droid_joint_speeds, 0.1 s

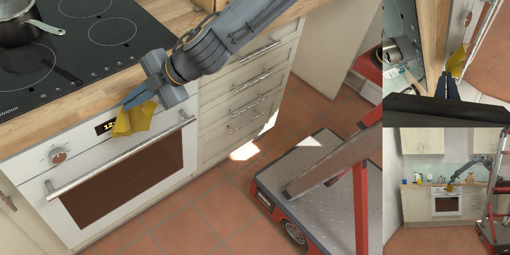R joints -76 33 93 -62 26 26, 371 746 917, 52 50 -69, -80 0 -60, 4. Torso joints 504. Camera -189 947 1515, 52 -37 -77, -59 -81 -1

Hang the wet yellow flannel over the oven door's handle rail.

[0.00, 0.18, 0.09, -0.82, -0.01, 0.77, 1.00, 0.000]
